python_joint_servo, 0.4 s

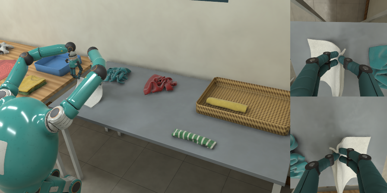R joints 144 49 -100 73 119 -87 -128, 594 -91 121, 0 1 -100, -100 4 0, 0, tips 0 -7 143, 12 8 145, -12 8 145. L joints 140 51 -94 72 -66 91 46, 602 108 123, 0 -1 -100, 100 -4 0, 0, tips 0 8 143, 12 -8 145, -12 -8 144. Torso joints 331. Base. Camera -699 -1317 1153, 69 46 -56, 49 -86 -10
right.servo_j([2.508, 0.861, -1.750, 1.275, 2.070, -1.511, -2.231])
right.gripper.move(0.000)
right.move_thumb(0.000, -0.007, 0.143)
right.move_index(0.012, 0.008, 0.145)
right.move_middle(-0.012, 0.008, 0.145)
left.servo_j([2.437, 0.886, -1.633, 1.250, -1.160, 1.585, 0.810])
left.gripper.move(0.000)
left.move_thumb(0.000, 0.008, 0.143)
left.move_index(0.012, -0.008, 0.145)
left.move_middle(-0.012, -0.008, 0.144)
torso.move(0.331)
base.move(0.000, 0.000, 0.000)

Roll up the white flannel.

right.servo_j([2.581, 0.818, -1.743, 1.126, 2.114, -1.629, -2.316])
right.move_thumb(0.000, 0.010, 0.133)
right.move_index(0.012, -0.007, 0.138)
right.move_middle(-0.012, -0.006, 0.138)
left.servo_j([2.514, 0.847, -1.618, 1.118, -1.128, 1.701, 0.779])
left.move_thumb(0.000, -0.010, 0.133)
left.move_index(0.012, 0.007, 0.138)
left.move_middle(-0.012, 0.007, 0.137)
